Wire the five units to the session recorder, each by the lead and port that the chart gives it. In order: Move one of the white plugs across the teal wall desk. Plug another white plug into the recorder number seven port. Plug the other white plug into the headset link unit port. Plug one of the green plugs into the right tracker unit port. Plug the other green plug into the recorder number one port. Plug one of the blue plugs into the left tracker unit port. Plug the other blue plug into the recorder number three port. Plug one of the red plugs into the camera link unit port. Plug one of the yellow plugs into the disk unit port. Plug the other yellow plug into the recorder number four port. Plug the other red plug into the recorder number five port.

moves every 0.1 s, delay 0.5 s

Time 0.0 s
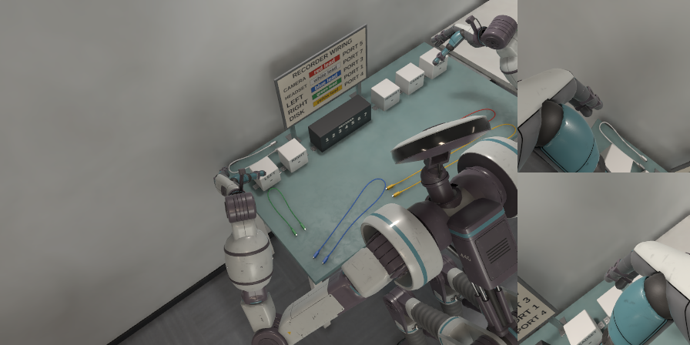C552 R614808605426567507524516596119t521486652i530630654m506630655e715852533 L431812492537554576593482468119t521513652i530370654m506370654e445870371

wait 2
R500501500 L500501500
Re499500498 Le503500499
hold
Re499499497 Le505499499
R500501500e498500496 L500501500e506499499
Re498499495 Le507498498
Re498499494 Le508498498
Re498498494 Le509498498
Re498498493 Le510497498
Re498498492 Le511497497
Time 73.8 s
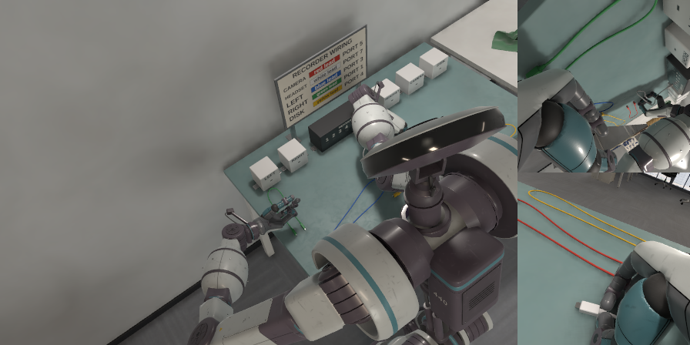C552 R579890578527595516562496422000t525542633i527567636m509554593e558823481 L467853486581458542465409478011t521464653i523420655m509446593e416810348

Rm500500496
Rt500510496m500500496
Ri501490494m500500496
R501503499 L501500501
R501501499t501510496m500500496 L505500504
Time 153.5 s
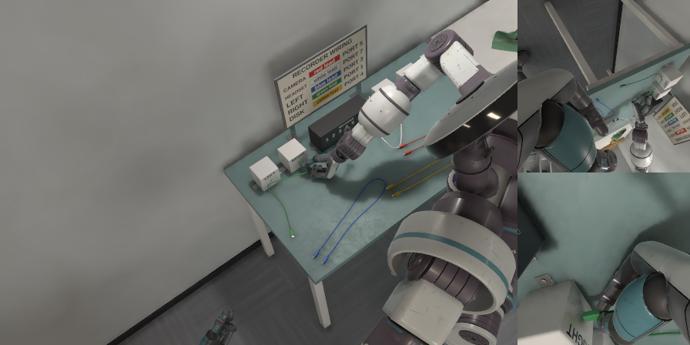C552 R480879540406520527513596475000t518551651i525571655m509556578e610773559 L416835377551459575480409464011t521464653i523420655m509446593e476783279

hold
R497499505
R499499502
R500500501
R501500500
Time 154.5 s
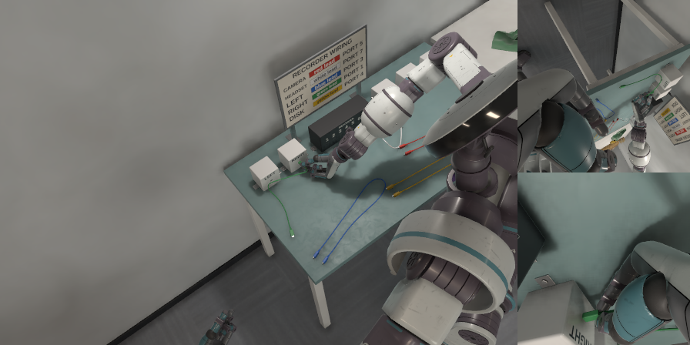C552 R480879541405517526509596473000t518550652i525571655m509555578e613775559 L416835377551459575480409464011t521464653i523420655m509446593e476783279

R499498504
R498498505
hold
R498499505
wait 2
R498499504
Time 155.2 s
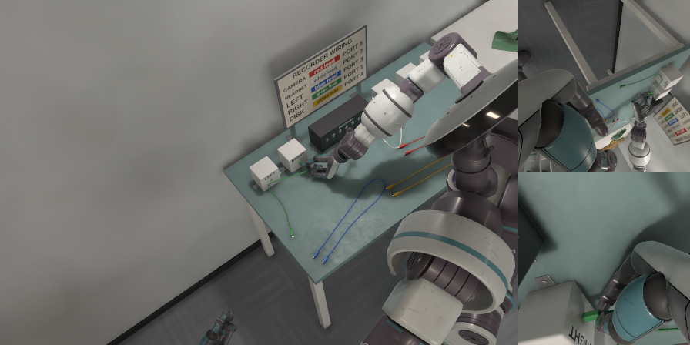C552 R480879541405517527509596473000t519550652i525571655m509555578e613776559 L416835377551459575480409464011t521464653i523420655m509446593e476783279

R499499503
R500499502
R500499502
hold
R500499502
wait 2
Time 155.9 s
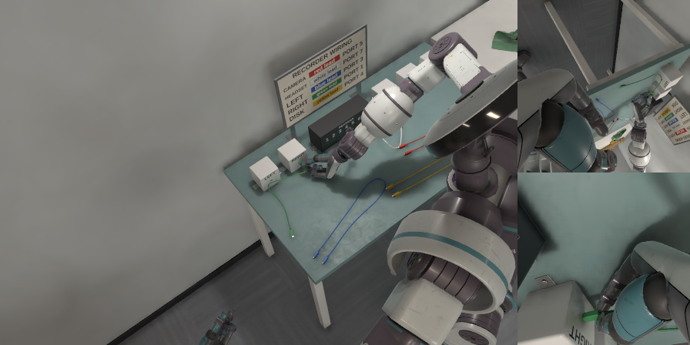C552 R480879541405517526509596473000t518550652i525571655m509555578e613775559 L416835377551459575480409464011t521464653i523420655m509446593e476783279

R499498503t504510497i501486495m500500501
R499498504t503500499i500495498m500499506
Rt503490501i499506500m500499507
R500498504t503486501i499509500m500499508
R502497503t502486502i499509500
R504498501t500494501
R505499501i500502500m500500503
R506499500t500501500i500499500
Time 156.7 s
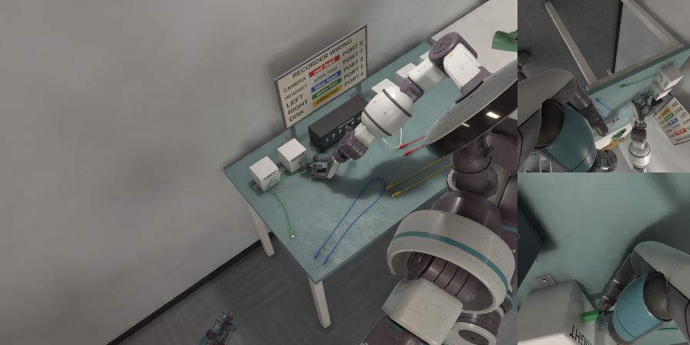C552 R480879541405517527509596473000t518550652i524571655m509555580e613775559 L416835377551459575480409464011t521464653i523420655m509446593e476783279

R510498499i500499500m499500503
R515497499m499500503
R518492499
R520486498m500501501
R521481494502499497500
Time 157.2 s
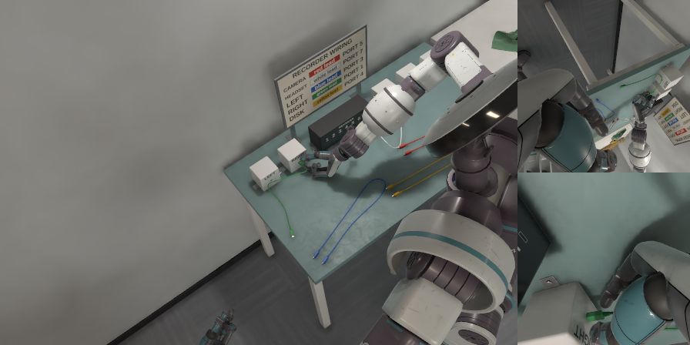C552 R481878542405517527509596474012t521535653i523581655m509554589e615775559 L416835377551459575480409464011t521464653i523420655m509446593e476783279

R522479491505499494500
R520477487507499491500
R520477484509499489500
R520476483511499487500
R521477482512499486500e492483504
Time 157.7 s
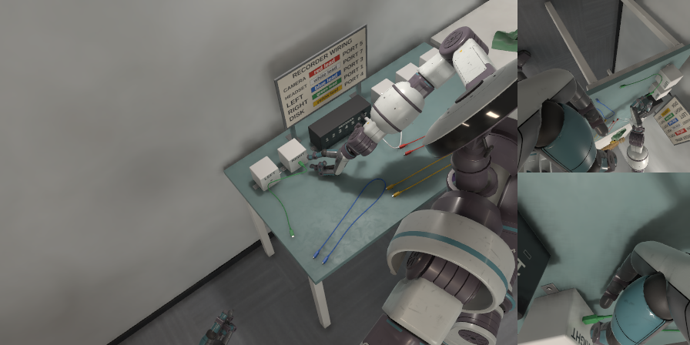C552 R489875542405517527509596474011t521536653i523580655m508554593e622771559 L416835377551459575480409464011t521464653i523420655m509446593e476783279

R520477482511498486500
R518479484510499487500
R514485487508500490500
R508490492506500494500
R503494497503500497500
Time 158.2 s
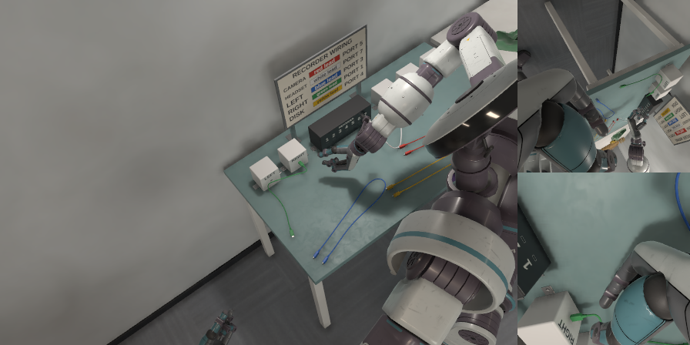C552 R501863535408529528526596488011t521536653i523580655m508555593e626760562 L416835377551459575480409464011t521464653i523420655m509446593e476783279

hold
hold
hold
B499498501
B496493503
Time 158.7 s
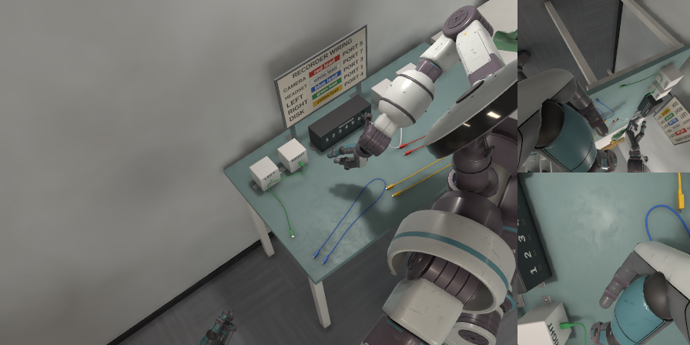C552 R510854527415541532545589504011t521536653i523580655m508555593e622755563 L416835377551459575480409464011t521464653i523420655m509446593e476783279

B492486507
B488479511
R503500501 B485473514
B483469515
B482467516
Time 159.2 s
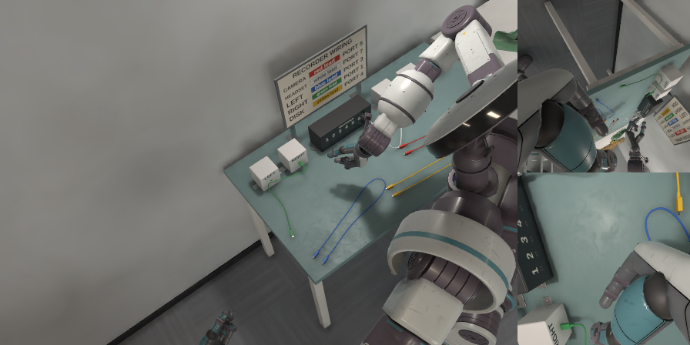C552 R511854527415542532546589504011t521536653i523580655m508555593e622755563 L416835377551459576480409464011t521464653i523420655m509446593e476783279

B482467516
B483469516
B485474513
B489480510
B493486507
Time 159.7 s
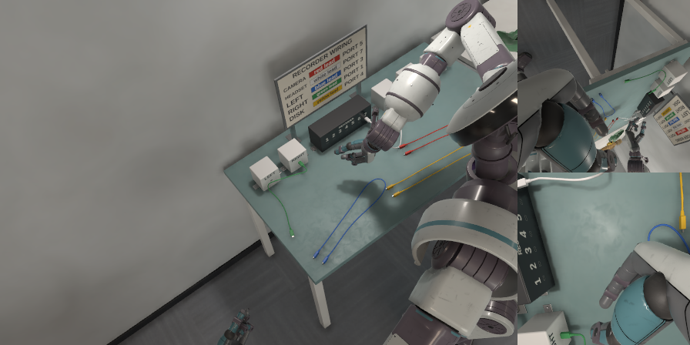C552 R519854532414542528545589507011t521536653i523580655m508555593e628755574 L433835377547459578482409463011t521464653i523420655m509446593e498783282

B496493504
hold
hold
hold
hold
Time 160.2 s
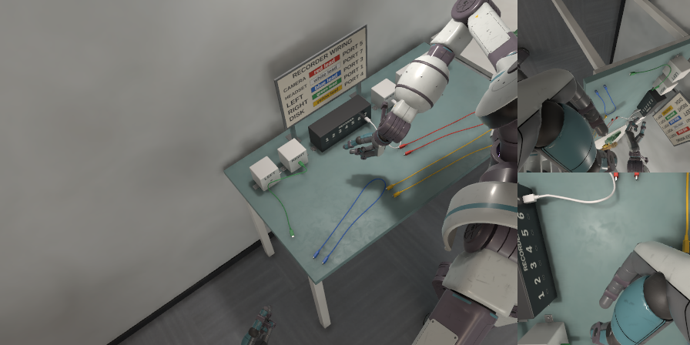C552 R526854536412542524545589509011t521536653i523580655m508555593e633755582 L447834377544459580484409463011t521464653i523420655m509446593e515783285

hold
hold
Rt500497500i499505501
Rt499483503i498519503
Rt500467502i498532501
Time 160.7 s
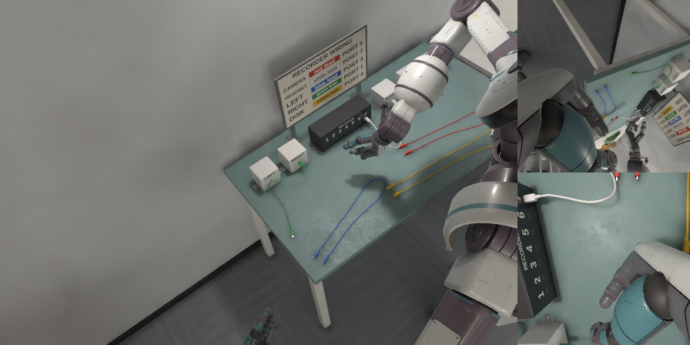C552 R526854536412542524545589509011t521536653i523580655m508555593e633755583 L447835376543459580484409462011t521464653i523420655m509446593e517783286

Rt501463500i499540497
Rt501468496
Ri500515496
Ri501505499
Rt500497499
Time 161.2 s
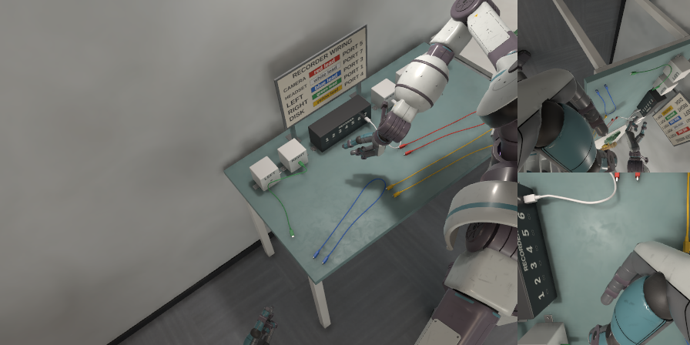C552 R526854536412542524545589509029t521525656i522594657m508555593e633755583 L447835377544459580484409462011t521464653i523420655m509446593e517783286

Ri500502499
hold
R499500499500501500500t500507501i499491502
R498501498499502500500t500511501i500487502
R496501496497504500500t500513501i500486501
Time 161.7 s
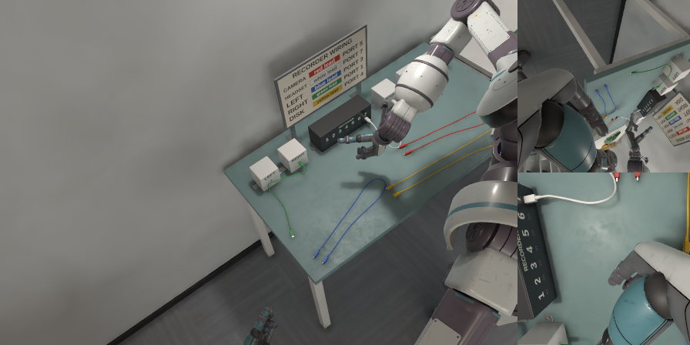C552 R526854536412542524545589509084t521487652i522628653m508555593e633755583 L447835377544459580484409462011t521464653i523420655m509446593e517783286

R494502494495508500500t500511500i500489500
R491503492493511499500t500510500i500490500
R489504490491513499500t500510500i500490497
R487503489490515499500t500509498i501490492
R488504488490515499500t501510491i502490486
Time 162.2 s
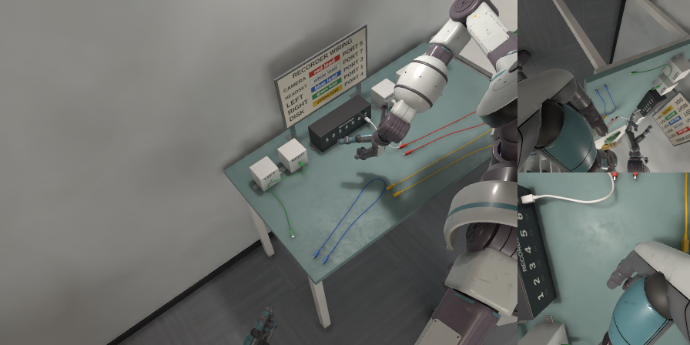C552 R526854536413542525545589507071t522495653i521618655m508555593e632756583 L447835377544459580484409462011t521464653i523420655m509446593e517783286

R487503488490515499500t502511483i503491484
R488503489490515499500t502509483i502492490
R487503490490516499500t501506489i501492495
R487504489490515499500t500507496i501490499
R487504489490515499500t500509499i501495500
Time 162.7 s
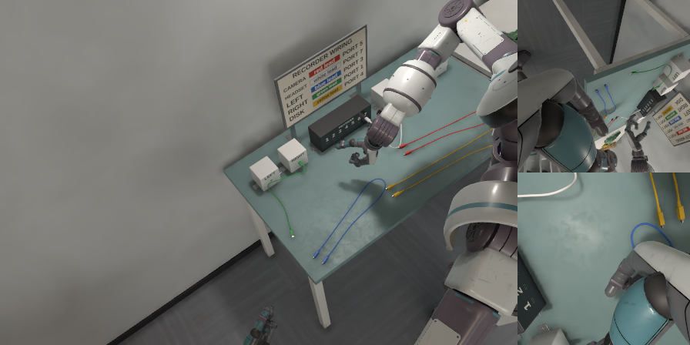C552 R521856531421548538545588483044t522512652i522599648m508555593e624759582 L447835377544459580484409462011t521464653i523420655m509446593e517783286

R487504489490515499500t500509500i501495500
R487503490490515499500
R487502490490515499500t500501500
R487502490490515499500t500501500e487504495
R487501489490515500500t500502500e488504496
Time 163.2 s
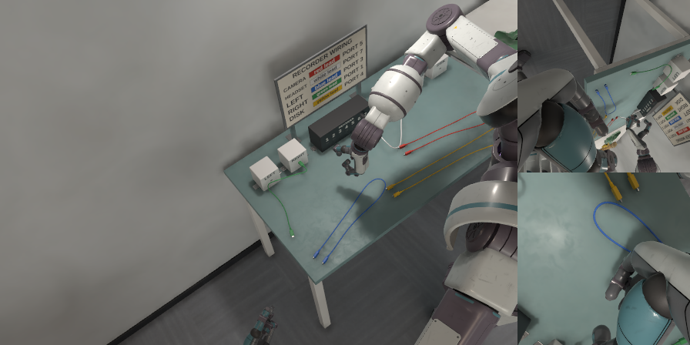C552 R514859525436558550536580452021t524528633i526583635m508555593e612764579 L447835377544459580484409462011t521464653i523420655m509446593e517783286

R487500490490515500500t500500499i500498499
R488501490490515499500t500500499i499500500
R487500491490515499500t500501499i500499500
R487501491490515500500t501505499i501497499m500500497
R487502490490515500500t501508498i501493498m500499496
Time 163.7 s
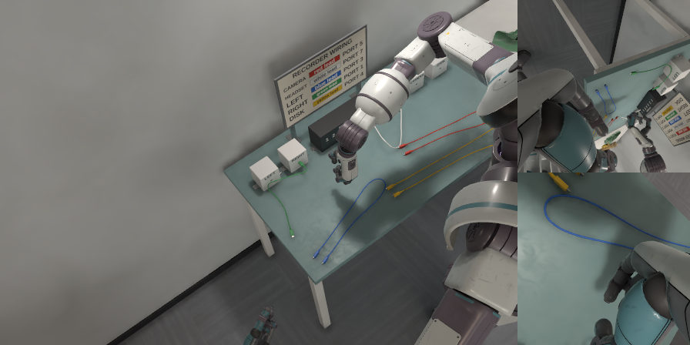C552 R508860520451568554522570432014t524534634i526581635m508555593e606767576 L447835377544459580484409462011t521464653i523420655m509446593e517783286

R487501491490515499500t500499501i500501501m500500501
R487500491490515499500t499497502
R487501491490515500500
R487501491490515500500
R488501492490515499500
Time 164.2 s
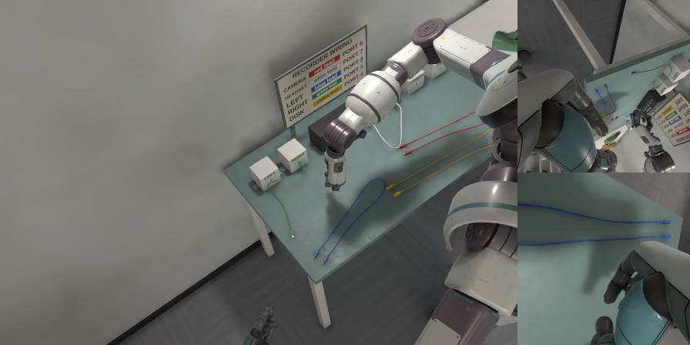C552 R502861515467578553500556417009t525537632i527578634m508555591e601771574 L447835377544459580484409462011t521464653i523420655m509446593e517783286

R487499492490515500500
R488500492490515500500
R488500492490515499500
R488499492491515500500e498505496
R489500492491516500500e499505497
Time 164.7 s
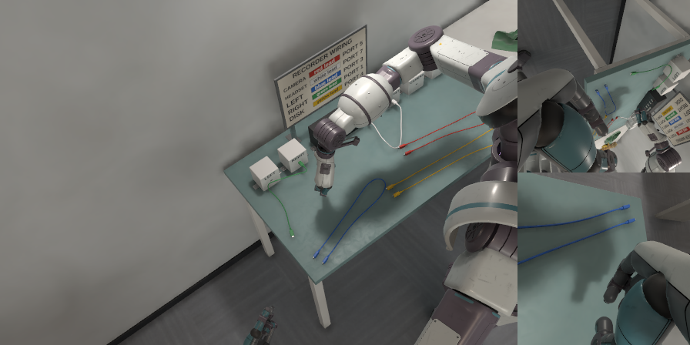C552 R495862509485589543473538412011t524536634i526580635m508555593e597776571 L447835377544459580484409462011t521464653i523420655m509446593e517783286

R489500493490516500500
R489501492490515499500
R487498493490515500500
R488499492490515500500
R489501492490515500500
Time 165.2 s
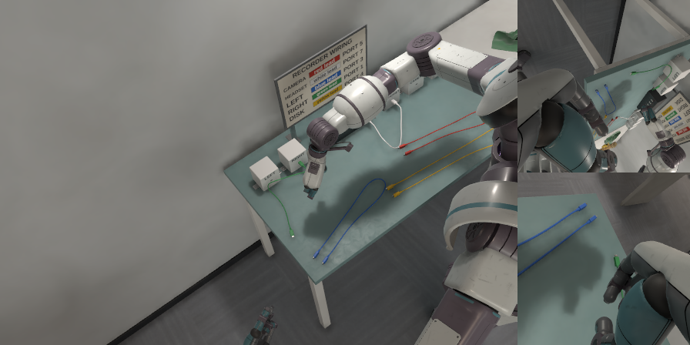C552 R489862504496595529448523418011t524536634i526580635m508555593e596780569 L447835377544459580484409462011t521464653i523420655m509446593e517783286

R488501492490515500500
R488505492490515499500
R487508491490516500500
R486512490491516500500
R485515488491515500500
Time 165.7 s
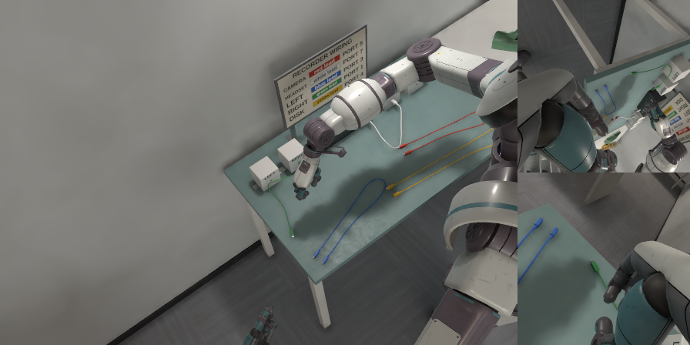C552 R483862500503599513428511431011t524536634i526580635m508555593e596784567 L447835377544459580484409462011t521464653i523420655m509446593e517783286

R484517487490515500500
R484519487490515500500
R483519487491516500500
R485518488492515500500e497518485
R487516490493513500500
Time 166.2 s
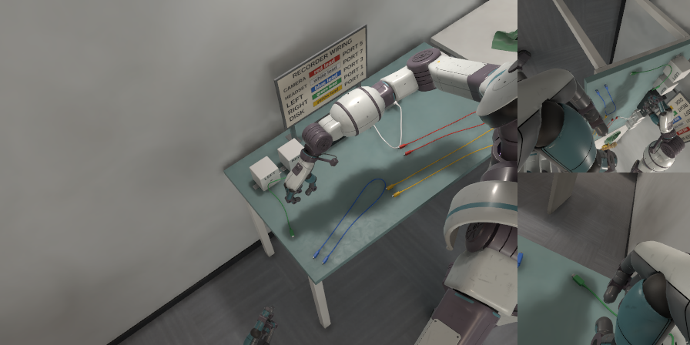C552 R476866494505600493411501454011t524536634i526580635m508555593e596792563 L447835377544459580484409462011t521464653i523420655m509446593e517783286

R489512492494510501500
R494510494496506500500
R497505497498503500500
R498501499499502501500
hold
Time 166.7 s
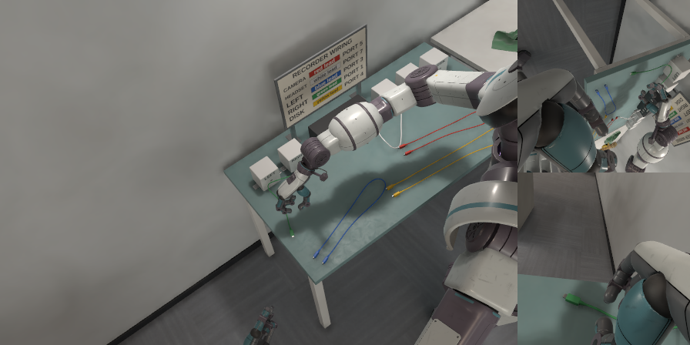C552 R467876487502597474402497480011t524536634i526580635m508555593e594802555 L447835377544459580484409462011t521464653i523420655m509446593e517783286

hold
hold
R499503496
R497508492500501500500
R494514486500502500500
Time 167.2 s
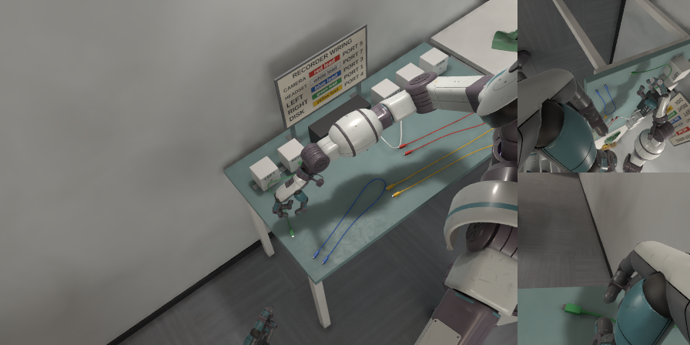C552 R464879484499595468401496489011t524536634i526580635m508555593e593807551 L447835377544459580484409462011t521464653i523420655m509446593e517783286

R492517484501502500500
R494517486501502500500
R496516491
R498515496
R500513500
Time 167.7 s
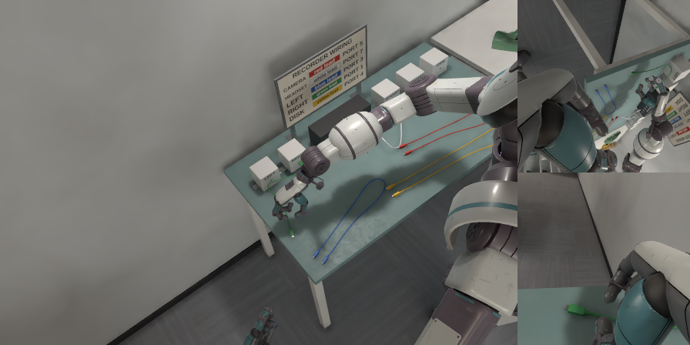C552 R464881482499595468401496490011t524536634i526580635m508555593e593808550 L447835377544459580484409462011t521464653i523420655m509446593e517783286

R501509500
R500506500
hold
hold
hold
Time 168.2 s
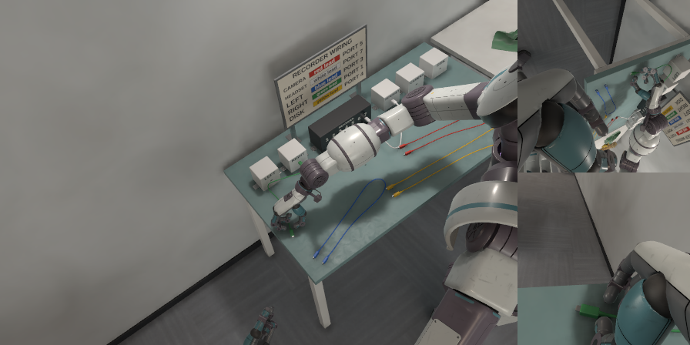C552 R461890477499595469400496492011t524536634i526580635m508555593e590814543 L447835377544459580484409462011t521464653i523420655m509446593e517783286

hold
Rt500502501i500498500
Rt499505501i500495500
Ri500495500
Ri500495500
Rt499502501i500495500
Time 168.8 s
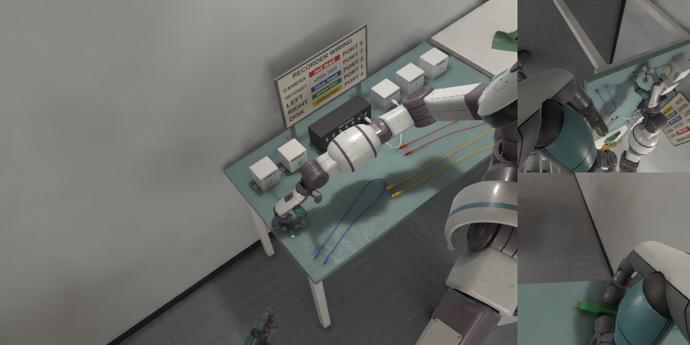C552 R461891477499595469400496492010t525537633i526580635m508555593e590814543 L447835377544459580484409462011t521464653i523420655m509446593e517783286

Ri501495500
Rt500502501i501495500
Rt499503501i500495500
Rt499503501i500495500
Rt499504501
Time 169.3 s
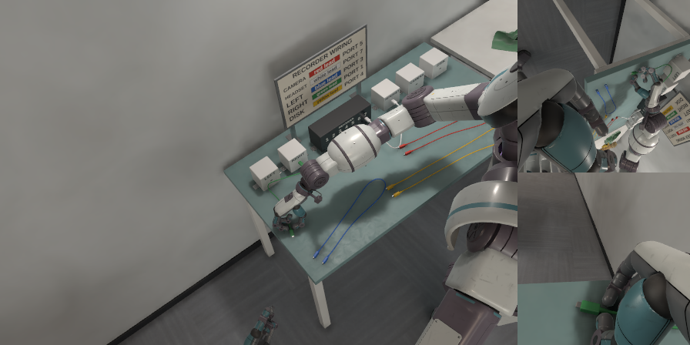C552 R461891477499595469400496492003t525541633i527574636m508555593e590814543 L447835377544459580484409462011t521464653i523420655m509446593e517783286

Rt499502499i500497498
Rt500506497i502493496m500500497
Rt500510496i502489494m500499496
Rm500500496
Rt501509497m500500496
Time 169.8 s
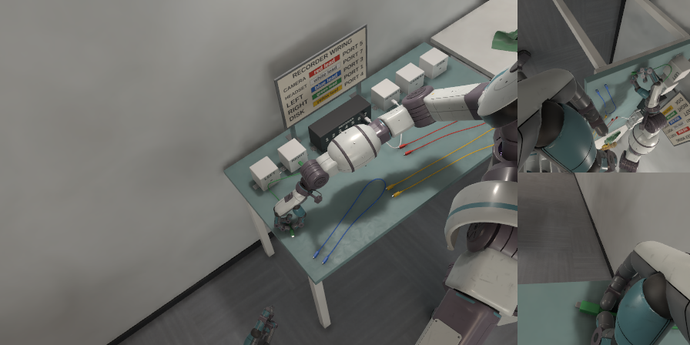C552 R461891477498595469400496492000t525543633i527567636m508555593e590814543 L447835377544459580484409462011t521464653i523420655m509446593e517783286

Rt501510496i502491495m500500496
Rm500500496
Rm500500496
hold
Ri501490494m500500496
